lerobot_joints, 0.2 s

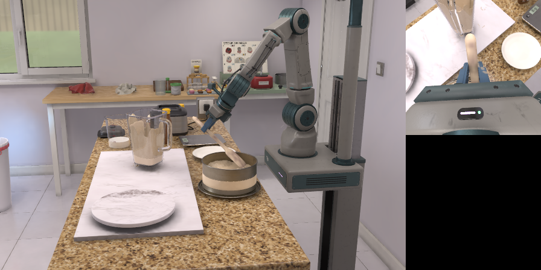R joints -13 2 15 133 -57 43 -72, 456 61 207, 48 -39 -79, -62 -79 2, 20. Torso joints 598. Base. Camera 697 1783 669, -13 -95 -27, -99 13 -1
{"j1.pos": -12.5, "j2.pos": 2.5, "j3.pos": 14.8, "j4.pos": 133.3, "j5.pos": -57.2, "j6.pos": 43.2, "j7.pos": -72.1, "grip.pos": 18, "t1.pos": 598.4, "forward.pos": 0.0, "left.pos": 0.0, "turn_left.pos": 0.0}

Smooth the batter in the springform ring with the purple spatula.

{"j1.pos": -11.7, "j2.pos": -0.6, "j3.pos": 14.4, "j4.pos": 129.7, "j5.pos": -51.9, "j6.pos": 42.4, "j7.pos": -84.0, "grip.pos": 0, "t1.pos": 598.4, "forward.pos": 0.0, "left.pos": 0.0, "turn_left.pos": 0.0}
